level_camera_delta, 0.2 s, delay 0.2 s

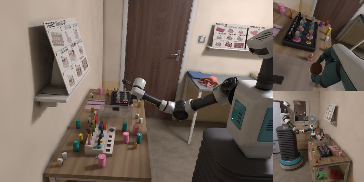R 9 623 1267, -25 97 5, 19 0 98, 17, tips 15 24 124, 15 68 125, 7 44 64, -9 41 57, -21 40 52. Base. Camera 751, 3 39 92, 100 -8 0

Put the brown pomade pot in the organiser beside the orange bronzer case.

R451499404499476500485t500511498i501489497m500501499r499501499l500501499 B500500500
